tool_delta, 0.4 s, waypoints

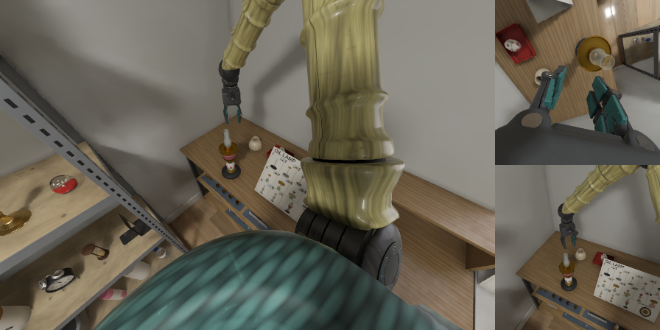R -76 494 736, 0 100 0, -99 0 -17, 48. Base. Head -39 50. Camera 877, 0 76 65, 100 0 0

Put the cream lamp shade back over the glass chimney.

R443446559500499500531 B500500500 E500500
